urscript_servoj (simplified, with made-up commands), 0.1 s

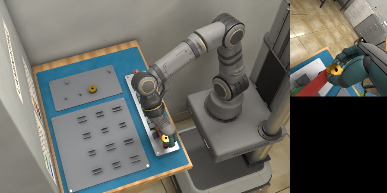R joints 72 10 86 103 28 79 -97, 366 146 891, 0 0 -100, -27 96 0, 23, tips 13 21 104, 20 57 105, 5 57 105. Torso joints 338. Base. Camera 614 655 1980, -18 -52 -83, -94 33 0
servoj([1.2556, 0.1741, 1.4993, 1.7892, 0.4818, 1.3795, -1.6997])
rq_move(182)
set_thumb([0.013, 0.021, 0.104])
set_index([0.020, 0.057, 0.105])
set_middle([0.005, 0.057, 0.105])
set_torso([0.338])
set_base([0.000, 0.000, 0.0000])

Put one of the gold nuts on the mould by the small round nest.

servoj([1.2478, 0.1807, 1.4912, 1.8051, 0.4767, 1.3636, -1.7069])
rq_move(228)
set_thumb([0.015, 0.034, 0.101])
set_index([0.019, 0.051, 0.104])
set_middle([0.005, 0.051, 0.102])
set_base([0.000, 0.000, 0.0002])
